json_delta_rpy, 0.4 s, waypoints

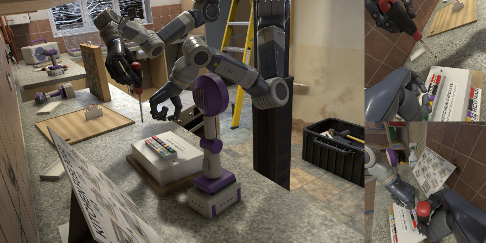R 566 111 1195, -39 33 -86, 65 76 -1, 25, tips 15 29 124, 22 69 125, 4 69 125, -13 63 122, -28 65 109. L 533 233 1065, 0 0 -100, -75 66 0, 0, tips 18 -37 106, 19 -57 108, 6 -43 74, -10 -40 66, -21 -39 59. Base. Camera 868 1016 1402, -41 -83 -37, -87 48 -10

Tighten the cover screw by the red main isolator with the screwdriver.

{"right": {"position": {"x": 3.6, "y": 20.8, "z": -1.5}, "rotation": {"roll": 2.3, "pitch": 2.2, "yaw": 1.6}, "grip": 0.11, "thumb": {"thumb_x": 4.0, "thumb_y": 27.0, "thumb_z": -10.0}, "index": {"index_x": -1.5, "index_y": -18.2, "index_z": -5.4}, "middle": {"middle_x": 1.0, "middle_y": -12.0, "middle_z": -5.0}, "little": {"little_x": 0.1, "little_y": 0.7, "little_z": 0.0}}, "left": {"position": {"x": -0.3, "y": 0.3, "z": 0.1}, "index": {"index_x": 0.0, "index_y": 0.3, "index_z": -0.3}, "middle": {"middle_x": 0.2, "middle_y": -0.1, "middle_z": -0.1}, "ring": {"ring_x": 0.0, "ring_y": -0.1, "ring_z": -0.5}, "little": {"little_x": 0.3, "little_y": -0.3, "little_z": -0.6}}, "base": {"forward": 0.1, "left": -0.2, "turn_left": 0.0}}
